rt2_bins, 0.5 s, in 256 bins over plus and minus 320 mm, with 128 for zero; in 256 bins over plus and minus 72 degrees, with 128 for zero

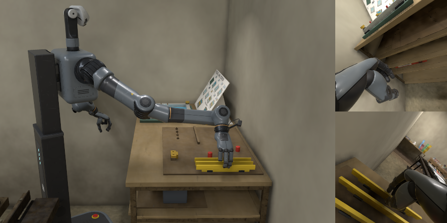R 482 -727 926, 0 -1 -100, -50 -87 1, 12, tips 17 32 124, 25 61 125, 6 61 124, -13 41 67. L 290 262 787, 1 0 -100, -100 0 -1, 30, tips 17 -24 124, 26 -70 125, 6 -70 125, -13 -41 66. Base. Camera -429 -1719 1597, 50 81 -31, 86 -52 1

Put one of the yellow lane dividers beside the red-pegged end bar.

0 128 127 126 128 128 128 223 128 128 128 128 128 128 128 128 128 128 128 128 128 128 128 128 128 128 175 128 128 128 128 128 128 128 128 128 128 128 128 128 128 128
